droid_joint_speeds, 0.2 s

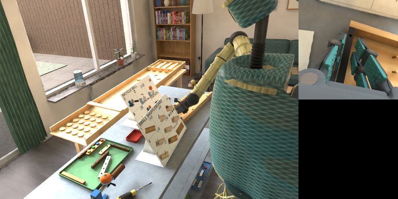R joints 120 65 15 122 2 40 114, 656 -445 57, 71 -2 -70, -4 -100 0, 22. Torso joints 776. Base. Camera -88 845 928, 53 -72 -44, -82 -56 -8

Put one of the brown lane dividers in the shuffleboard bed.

[0.43, 0.08, -0.19, 0.13, 0.31, -0.05, -0.29, 0.80, -0.002, 0.000, 0.000, 0.00]
